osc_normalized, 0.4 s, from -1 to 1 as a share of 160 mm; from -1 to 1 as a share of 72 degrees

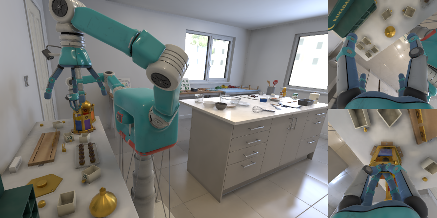R 306 -559 205, -10 7 -99, 15 -99 -8, 1, tips 0 -6 123, 7 0 122, 0 8 123, -8 0 123. L 378 317 483, 0 0 -100, 0 -100 0, 126, tips 0 73 123, 73 0 123, 0 -73 123, -73 0 123. Base. Camera 433 845 577, -54 -80 -27, -83 55 4

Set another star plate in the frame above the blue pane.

[-0.004, -0.009, -0.048, 0.000, 0.000, 0.000, 0.99, 0.000, 0.000, 0.000, 0.000, 0.000, 0.000, 0.006, 0.000, 0.006, 0.000, -0.006, 0.000, 0.000, 0.000, 0.000, 0.000, 0.000, 0.000, -1.00, 0.000, 0.000, 0.000, 0.000, 0.000, 0.000, 0.000, 0.000, 0.000, 0.000, 0.000, 0.000, 0.000, 0.000, 0.000]
